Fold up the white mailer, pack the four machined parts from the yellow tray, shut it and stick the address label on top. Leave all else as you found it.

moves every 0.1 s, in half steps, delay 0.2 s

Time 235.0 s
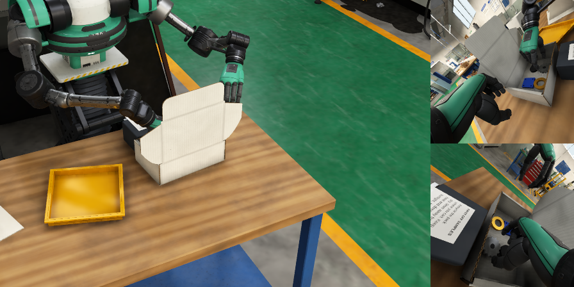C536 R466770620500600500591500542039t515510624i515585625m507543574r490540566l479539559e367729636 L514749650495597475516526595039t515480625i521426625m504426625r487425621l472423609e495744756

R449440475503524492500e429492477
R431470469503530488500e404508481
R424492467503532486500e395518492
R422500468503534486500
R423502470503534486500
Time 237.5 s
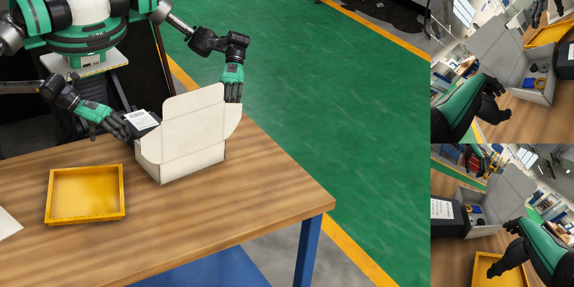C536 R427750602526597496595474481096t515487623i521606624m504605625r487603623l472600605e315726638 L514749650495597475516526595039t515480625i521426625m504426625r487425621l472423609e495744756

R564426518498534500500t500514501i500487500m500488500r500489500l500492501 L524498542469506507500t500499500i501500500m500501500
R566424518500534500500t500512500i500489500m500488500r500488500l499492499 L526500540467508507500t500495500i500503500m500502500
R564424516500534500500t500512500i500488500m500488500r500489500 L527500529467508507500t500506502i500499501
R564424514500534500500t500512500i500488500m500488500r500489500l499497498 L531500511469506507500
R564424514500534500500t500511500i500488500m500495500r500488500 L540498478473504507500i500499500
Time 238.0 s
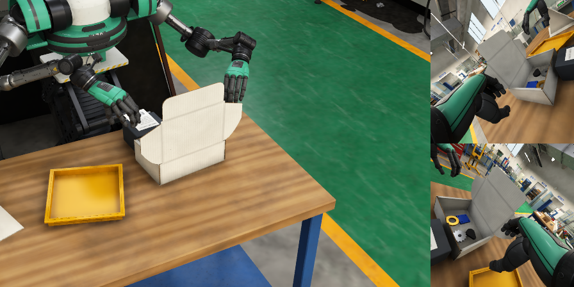C536 R438738604524597490589474463074t515501624i521592625m504590625r487593622l474583611e329725633 L518749657490590457519544588029t515473623i521429625m504428625r488428621l472426609e492749766

R564426514500534500500t500509500i500495500m500495500r500495500l500498500 L547498447477502506500t500502500
R566426514500534500500t500503500i500495500m500497500r500495500e602448496 L547496425480502504500
R566426514498534500500t500503500r500497500 L546496417484500504500
R567430511498532500500t500506499i500495499 L546494413486498503500
R573440507500528500500t500501500i500499500 L540494420488498501500
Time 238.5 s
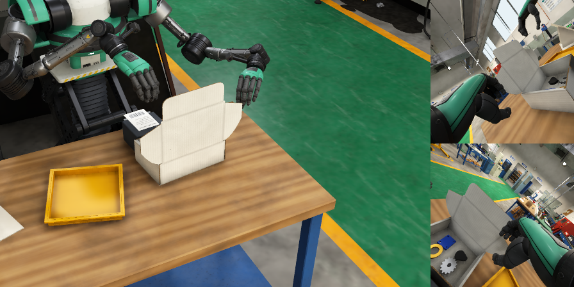C536 R457715608519597483571474434043t515518624i521577625m504576625r487577622l472577609e356716629 L529747649482573434519568571033t515477625i521429625m504429625r488428621l472426609e490751754

R582460492500520500500t500506499i500496499m500498499 L523494449
R588486477498512500500t500498500i500501500m500499500 L508498483498500500500
R581514470 L502500500
R567536469m500501501
R538540476
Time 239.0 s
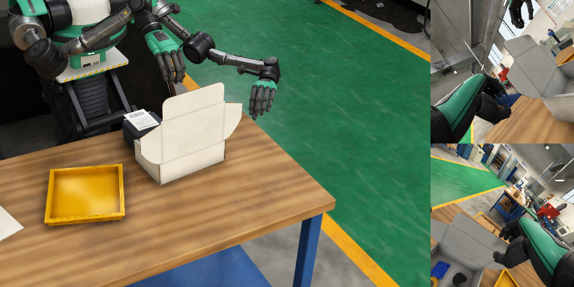C536 R475703608515597479555475420036t515522624i521572625m504574625r487574622l472577609e382702636 L537746633480567428517574565033t515477625i521429625m504429625r488428621l472426609e492740736

R515532484
R503528490
R501524494
R502514498
hold
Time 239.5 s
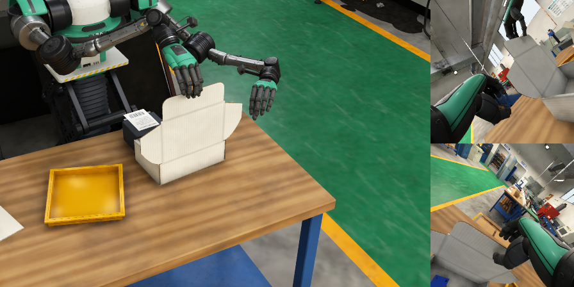C536 R488711602514597478554474420039t515519624i521574625m504574626r487574622l472577609e389703641 L537746633480567428517574564033t515477625i521429625m504429625r488428621l472426609e491740736

hold
hold
Rt500502500i500499500m500496499r500497500l500497500
Rt500505500i500496500m500494499r500494500l500495500
Rl500495500
Rm500496500r500494500l500495500
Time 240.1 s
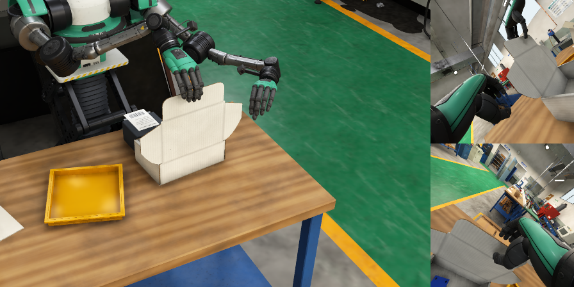C536 R488713601515597478554474420039t515519624i521574625m504574626r487574622l472577609e388704640 L537746633480567428517574564033t515477625i521429625m504429625r488428621l472426609e492740736

Rt500503500i500497500m500496500r500494500l500495500
Rt500503500i500497500m500496500r500494500l500495500
Rt500503500i500497500m500496500r500494500l500495500
Rt500503500i500497500m500496500r500494500l500495500
Rt500503500i500497500m500496500r500494500l500495500
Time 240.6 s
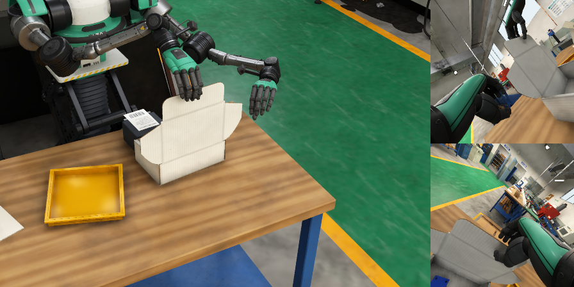C536 R488713601515597478554474420027t515525624i521568625m504566625r487564622l472568609e388704640 L537746633480567428517574564033t515477625i521429625m504429625r488428621l472426609e492740736

Rt500504500i500497500m500496500r500494500l500495500
Rt500504500i500497500m500496500r500494500l500495500
Rt500504500i501497500m500496500r500494500l500495500
Rt500504500i501497500m500496500l501495500
Rt499504500i500496500m500496500l501495500
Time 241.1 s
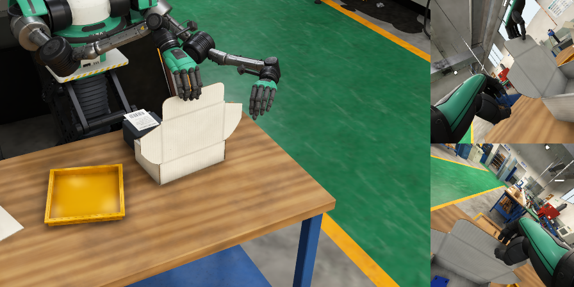C536 R488713601515597478554474420017t515530624i520564625m504560625r487555622l472560609e388704640 L537746633480567428517574564033t515477625i521429625m504429625r488428621l472426609e492740736

Rt499504500m500496500l500495500
Rt500504500i500496500m500496500l500497500
Rt500499500i500496500m500496500
Ri500496500m500497500
Ri500496500
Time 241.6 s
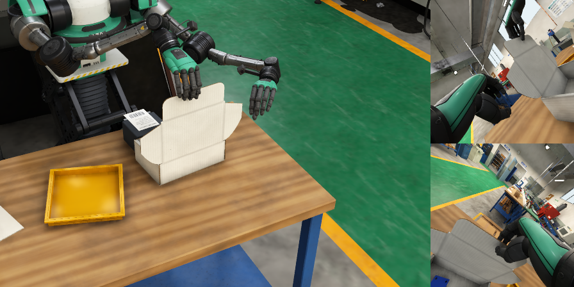C536 R488713601515597478554474420007t515535624i521559625m504554625r487552622l472554609e388704640 L537746633480567428517574564033t515477625i521429625m504429625r488428621l472426609e492740736

Ri500496500m500499500
Ri500496500
Rt501509498i500497499m500498499r500499499
Rt503526490i499489495m500494497r501497498l500499499
Rt505540479i498482490m501489494r501494497l501498499
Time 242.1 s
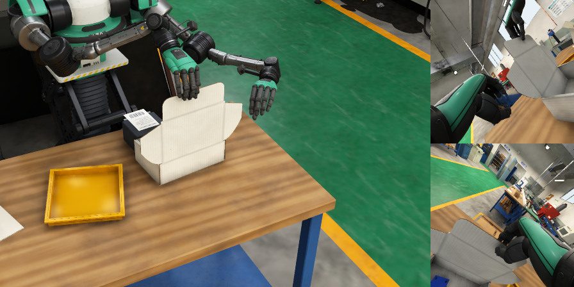C536 R488713601515597478554474420004t515533624i521553625m504551625r487551622l472553609e388704640 L537746633480567428517574564033t515477625i521429625m504429625r488428621l472426609e492740736

Rt506541476i498481489m501488493l501497499
Ri498481489m501487493
Rr501494497
hold
hold
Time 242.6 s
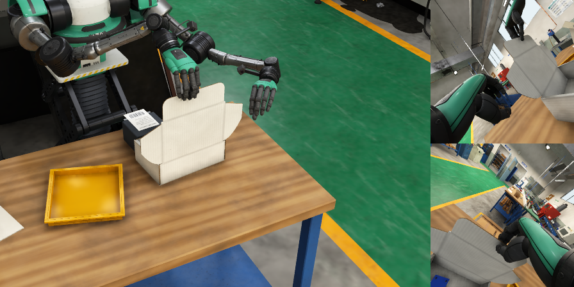C536 R488713601514597479555474420000t516538623i521550624m504550625r487551622l472553609e388704640 L537746633480567428517574564033t515477625i521429625m504429625r488428621l472426609e492740736

hold
hold
hold
L496498498
R498498502 L481498488
L466500477
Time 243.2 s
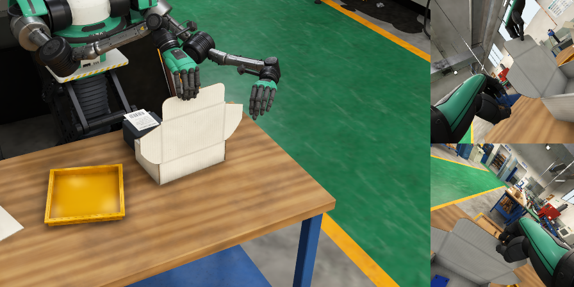C536 R488713601515597479555474420000t515538623i521550624m502550625r488550621l472553609e388704640 L537746633480567428517574564033t515477625i521429625m504429625r488428621l472426609e492740736

L457500472
Rm504487492 L458498478
R500500502 L465496508
L470500537500498500500
L463500548500494500500
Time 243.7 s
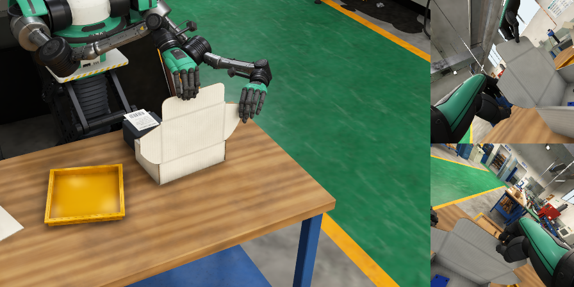C536 R488713602515597479555474420000t515538623i521550624m502549625r488550621l472553609e388704640 L528746627480567428517574565033t515477625i521429625m504429625r488428621l472426609e488744735

L452500543500490500500
L444498528500488500500i500502500e476542563
Rt505539478i498481490m503486492l501497499 L441498514498488500500e477532553
L444498500498488500500i501502500e475526535
L449498489500488498500
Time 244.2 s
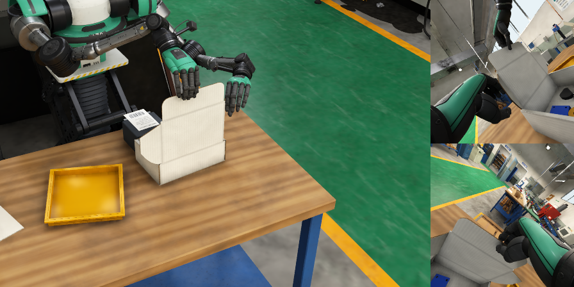C536 R488713602515597479555474420000t515538623i521550624m502549625r488550621l472553609e388705640 L516746637487567427512574566033t515477625i520429625m504429625r488428621l472426609e483756751

R500500500 L452500481500488500500
L462498478500488500500
L496500496500500500500i501499501
L532500519500510500500i501498501
L555498529502506500500i500497501
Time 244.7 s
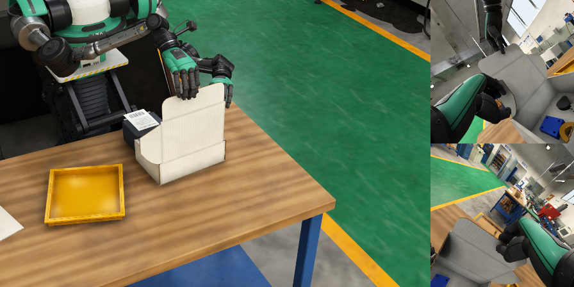C536 R488713602515597479555474420000t515538623i521550624m505550625r488550621l472552609e388705640 L505746634495567426505574567031t515477625i521432625m504429625r488428621l472426609e477762756

L559496528506498499500
L559498526510494499500
L555498525510494499500i500500499
L536496517
hold
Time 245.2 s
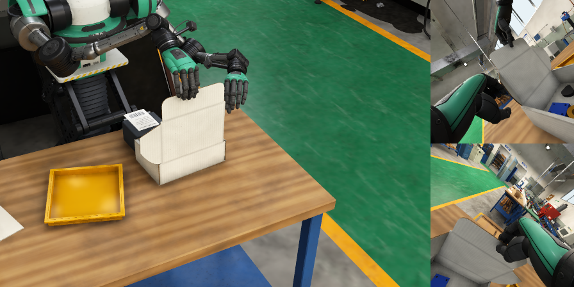C536 R487713602515597479555474420000t515538623i521550624m505550625r488550621l472552609e388705640 L518746640494570429506571570033t515477625i521429626m504429625r488428621l472426609e483758758

hold
L500500500
Rt503530486i498485493m500490494r501496498 Lt500503500i500497500m500497500r500498500l500498500
Rt501511496i499495498m500496498r500499499l501499500 Lr500497500l500497500
Rt500499500i499501500m501500500r500501500l500501500 Lt500503500m500497500
Ri499502500m502502500r500502500l500502500
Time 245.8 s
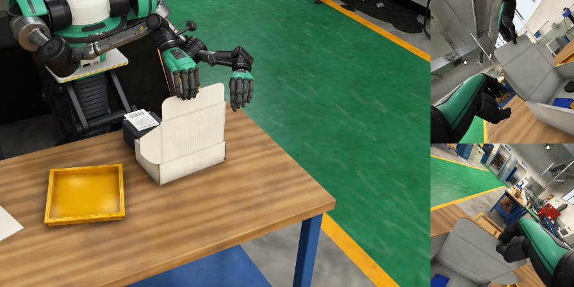C536 R488713602515597479555474420000t515538623i522550624m504550625r488550621l472552609e388705640 L522745642495572431505570572033t515477625i521429625m504429625r488428621l472426609e485756758

R500500500500502500500t500499500i500502500m500502500r500502500l500502500
Rt500499500i500502500m500503500r500503500l500503500
Rt500495500i500506500m500507500r500507500l500506500
Rt500488500i500512500m501514500r500509500l500513500
Rt500487501i500516501m500514500r500513500l500516500
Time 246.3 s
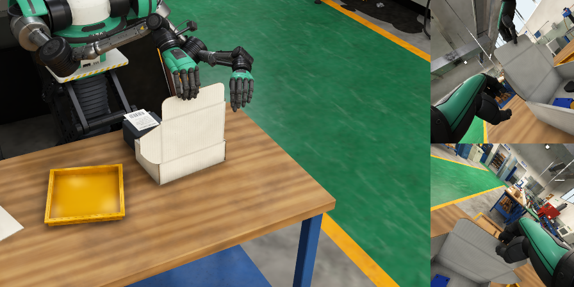C536 R488713602515597479554474420002t515535624i521552625m504552625r488553621l472554609e388704640 L522745642495572431505570572039t515480625i521426625m504426625r488425621l472423609e485756758

Rt500492501i500513501m500513500r500511500l500512500
Rr500510500l500508500
hold
hold
hold
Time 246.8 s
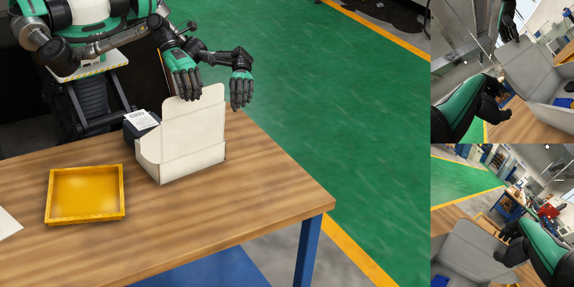C536 R488713602514597478554474420032t515523625i521570625m504570625r488569621l472572609e388704640 L522745642495572431505570572039t515480625i521426625m504426625r488425621l472423609e485756758

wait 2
R496494500
R478468498e483484488
R455446494
R430458479
R412484463 L494492499502498500500
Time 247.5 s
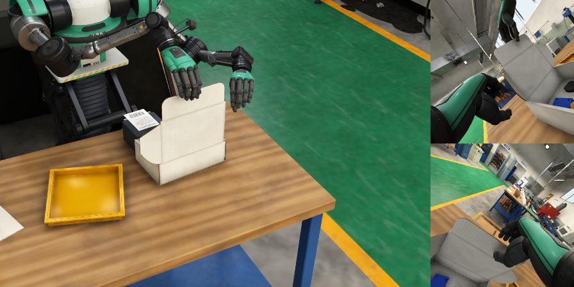C536 R487712602514597479554474420033t515523625i521570625m504571625r488572621l472574609e387703639 L522745642495572431505570572039t515480625i521426625m504426625r488425621l472423609e485756758

R403500451 L475466486510488501500
R404504449 L453436475519476504500
R405508451500496498500e413522475 L443420472521470506500e517478468
R411516453498492496500e406526481 L443418474523468506500e508480443
R429532457495484490500 L445418471523468506500
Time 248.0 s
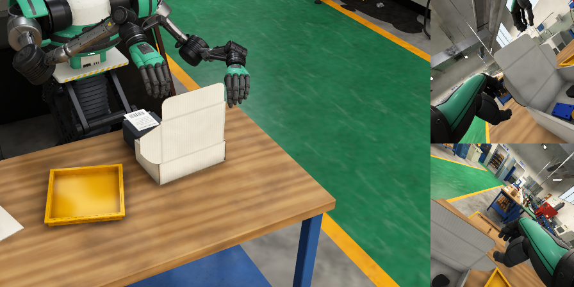C536 R463705592515596478554474420033t515523625i521570625m504571625r488572621l472574609e369707630 L517739640500577436498564577039t515480625i521426625m504426625r488425621l472423609e487754758

R452546465492476485500 L447420471521468506500
R473554473490470483500 L447422471521468506500
R488554479488470481500 L447420469523468506500
R492554483488470481500 L446420467523470506500
R492554483488470481500 L448426461522472504500
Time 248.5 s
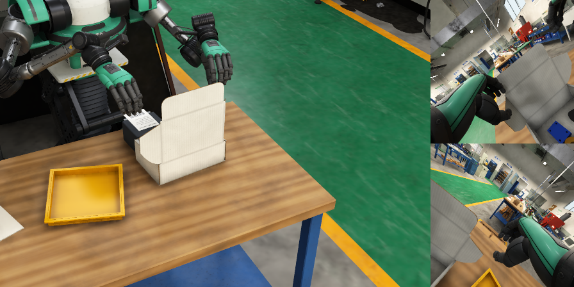C536 R447715581529593476564463432033t515523625i521570625m504571625r488572621l472574609e345717629 L503718633511588454470547583039t515480625i521426625m504426625r488425621l472423609e489745737

R490552483490470481500 L455444436518476502500e477408412
R492554483490470481500 L469468413512484503500e483404435
R492554483488470481500 L489506407506492501500e494422464
R494554480488472481500 L504534417e494454480
R494552480490472481500 L509540449498500500500e495490492
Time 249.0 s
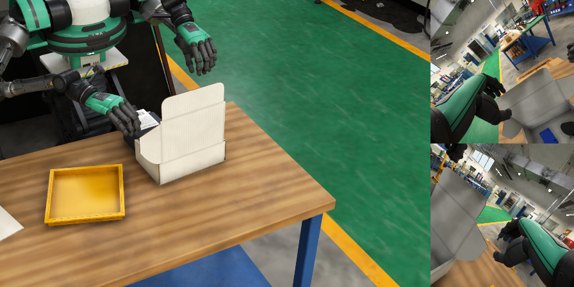C536 R446729577550584478572445457033t515523625i521570625m504571625r488572621l472574609e332727633 L491702618516595474449530581039t515480625i521426625m504426625r488425621l472423609e485721712

R494548480490472481500 L508530479
R494550480488472481500e540554520 L507528493
R494548482486472481500e552546519 L506524495
R497532490491480487500 L504516498
hold
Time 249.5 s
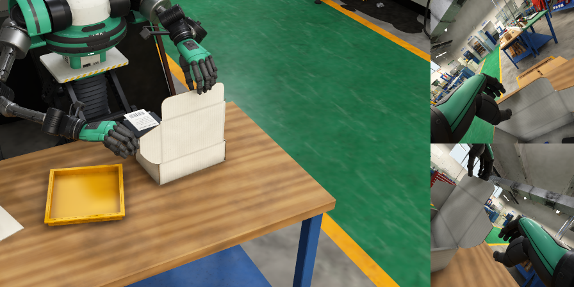C536 R445743572568572486569430482033t515523625i521570625m504571625r488572621l472574609e335737637 L492710606517595475448530580039t515480625i521426625m504426625r488425621l472423609e484716710

L498500500
hold
hold
hold
R500500500 Lt500494500i500504500m500505500r500504500l500506500
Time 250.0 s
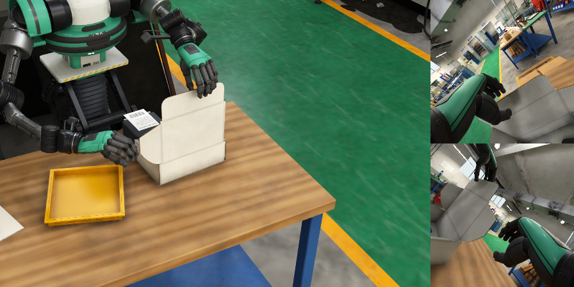C536 R444747570574567490566426490033t515523625i521570625m504571625r488572621l472574609e340740638 L492712606517595475448530580039t515480625i521426625m504426625r488425621l472423609e484717710

hold
Lt500494500i500504500r500504500l500506500
Lt500495500i500504500m500505500r500504500l500505500
Lt500495500i500504500m500505500r500504500l500505500
Lt500495500i500504500m500505500r500504500l500505500
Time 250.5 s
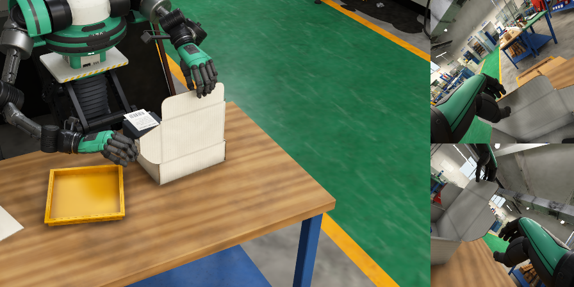C536 R444747570573567490566426490033t515523625i521570625m504571625r488572621l472574609e340740638 L492712606517595475448530580029t515474625i521430625m504431625r488429621l472430609e484717710

Lt500495500i500504500m500505500r500504500l500505500
Lt500496500i500504500m500505500r500504500l500505500
Lt500495500i500504500m500505500r500504500l500505500
Lt500495500i500504500m500505500r500504500l500505500
Lt500495500i500504500m500505500r499504500l500505500
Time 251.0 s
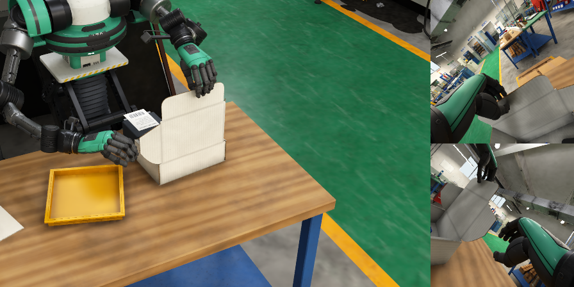C536 R444747570573567490566426490033t515523625i521570625m504571625r488572621l472574609e340740638 L492712606517595475448530580014t515467625i521437625m504439625r488436621l472438609e484717710

Lt500495500i500504500m500505500r499504500l501505500
Lt499495500i500505500m500505500r500504500l501505500
Li500505500m500505500r500504500l500504500
Lt500500499i500505500m500501500r500504500l500499500
Li500505500r500504500
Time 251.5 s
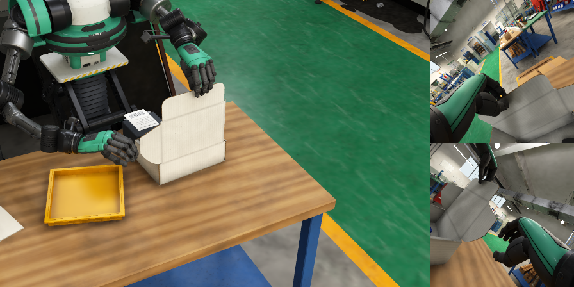C536 R444747570573567490566426490033t515523625i521570625m504571625r488572621l472574609e340740638 L492712606517595475448530580003t515462625i521443625m504446626r487442621l472444609e484717710

Lt500491497i499503499m501503498r500506500l501501500
Lt502473490i499510495m501508497r500507500l501501500
Lt505459479i498517490m501512494r501505498l500502499
Lt507455473i498521489m501514493r502508497l500503499
Lr502510496
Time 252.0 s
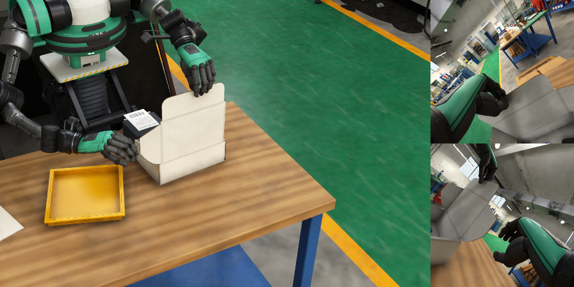C536 R444747570573567490566426490033t515523625i521570625m504571625r488572621l472574609e340740638 L492712606517595475448530580000t515460625i521447625m504447626r487446623l473444610e484717710

L500498500t506457473i496521489m501514492r501508496
Lr501509496l501503499
Lr502509495
hold
hold
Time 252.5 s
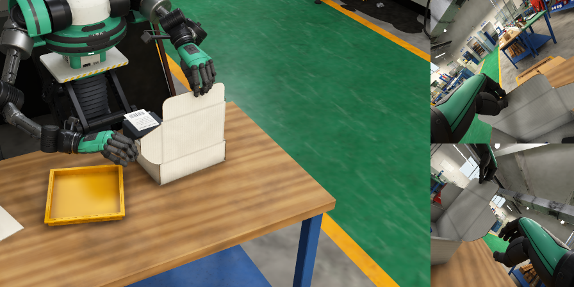C536 R444747570573567490566426490033t515523625i521570625m504571625r488572621l472574609e340740638 L492712606516595475449530581000t515459624i521447625m501448625r487447622l472445609e484717710

hold
L500498500500498502500
R507500507 L500498500502498502500
R526500518 L500500498502498502500
R539500526 L500500498502498502500
R543498530 L500500500502498502500
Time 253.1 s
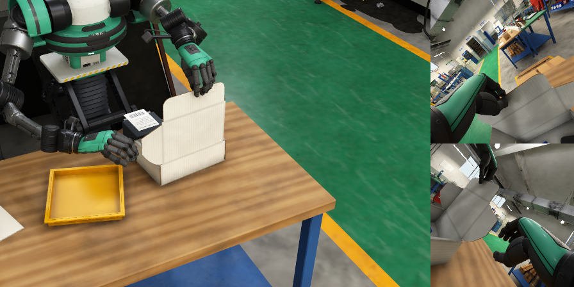C536 R445747571573567490566426490033t515523625i521570625m504571625r488572621l472574609e340741638 L492712606515596476448528581000t515459624i521447625m501448625r488447622l472445609e484716710

R527498531 L500500500502498502500
R494498537
R472498545500502500500
R474500557500506500500e429500513
R488500563500510500500 Lt507458474m504514492r501508496
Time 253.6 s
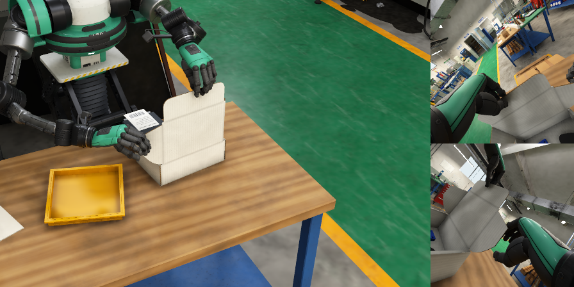C536 R452747579573567490566426490033t515523625i521571625m504571625r488572621l472574609e339742640 L493712606514597478448526581000t515459624i521447625m501448625r488447622l472446609e483715709

R504500562500514500500
R513500553500514500500
R518500540500510500500e480462484
R519498532500506500500e500492496
R525498532500506500500e515532513
